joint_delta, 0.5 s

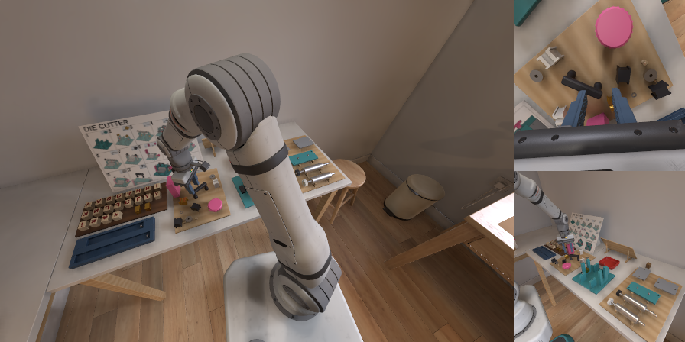R joints -38 24 109 0 47 -31, 449 305 99, 0 0 -100, -93 36 0, 35. Torso joints 428. Base. Camera 0 135 657, 65 -13 -75, -19 -98 0

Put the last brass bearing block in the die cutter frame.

R443572439503486390500 B500500500
